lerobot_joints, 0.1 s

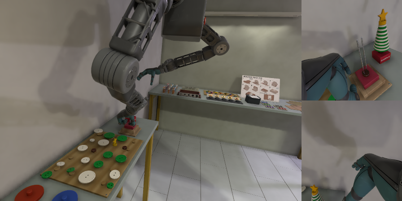R joints -65 22 20 129 93 -20 -32, 259 -304 266, 31 52 -79, 95 -20 24, 96, tips 15 -12 123, 21 106 124, 4 106 125, -13 107 122. L joints 16 36 -91 99 -26 -45 105, 246 22 58, -7 -29 -95, -98 19 2, 19, tips 17 -23 106, 17 -71 107, 6 -44 74, -10 -40 66. Torso joints 768. Base. Camera -83 799 479, 24 -92 -30, -96 -27 7
{"right_j1.pos": -65.1, "right_j2.pos": 21.8, "right_j3.pos": 20.1, "right_j4.pos": 129.4, "right_j5.pos": 92.7, "right_j6.pos": -20.2, "right_j7.pos": -32.1, "right_grip.pos": 100, "right_thumb_x.pos": 14.9, "right_thumb_y.pos": -12.0, "right_thumb_z.pos": 123.1, "right_index_x.pos": 21.1, "right_index_y.pos": 105.7, "right_index_z.pos": 124.2, "right_middle_x.pos": 3.9, "right_middle_y.pos": 106.3, "right_middle_z.pos": 125.3, "right_ring_x.pos": -12.5, "right_ring_y.pos": 106.7, "right_ring_z.pos": 121.6, "left_j1.pos": 16.2, "left_j2.pos": 35.6, "left_j3.pos": -91.5, "left_j4.pos": 98.9, "left_j5.pos": -26.3, "left_j6.pos": -45.5, "left_j7.pos": 104.9, "left_grip.pos": 20, "left_thumb_x.pos": 17.1, "left_thumb_y.pos": -23.0, "left_thumb_z.pos": 106.1, "left_index_x.pos": 16.8, "left_index_y.pos": -70.5, "left_index_z.pos": 107.3, "left_middle_x.pos": 6.3, "left_middle_y.pos": -43.8, "left_middle_z.pos": 74.0, "left_ring_x.pos": -10.0, "left_ring_y.pos": -40.3, "left_ring_z.pos": 66.1, "t1.pos": 767.8, "forward.pos": 0.0, "left.pos": 0.0, "turn_left.pos": 0.0}

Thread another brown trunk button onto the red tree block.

{"right_j1.pos": -65.2, "right_j2.pos": 21.8, "right_j3.pos": 20.1, "right_j4.pos": 129.6, "right_j5.pos": 92.6, "right_j6.pos": -20.1, "right_j7.pos": -31.9, "right_grip.pos": 100, "right_thumb_x.pos": 14.9, "right_thumb_y.pos": -12.0, "right_thumb_z.pos": 123.1, "right_index_x.pos": 21.1, "right_index_y.pos": 105.6, "right_index_z.pos": 124.3, "right_middle_x.pos": 3.9, "right_middle_y.pos": 106.3, "right_middle_z.pos": 125.3, "right_ring_x.pos": -12.6, "right_ring_y.pos": 106.7, "right_ring_z.pos": 121.6, "left_j1.pos": 9.4, "left_j2.pos": 40.3, "left_j3.pos": -88.1, "left_j4.pos": 103.1, "left_j5.pos": -33.8, "left_j6.pos": -52.7, "left_j7.pos": 116.6, "left_grip.pos": 20, "left_thumb_x.pos": 17.0, "left_thumb_y.pos": -23.1, "left_thumb_z.pos": 106.0, "left_index_x.pos": 16.3, "left_index_y.pos": -70.5, "left_index_z.pos": 107.2, "left_middle_x.pos": 6.3, "left_middle_y.pos": -44.0, "left_middle_z.pos": 73.5, "left_ring_x.pos": -10.0, "left_ring_y.pos": -40.8, "left_ring_z.pos": 65.8, "t1.pos": 767.3, "forward.pos": 0.0, "left.pos": -0.1, "turn_left.pos": 0.0}
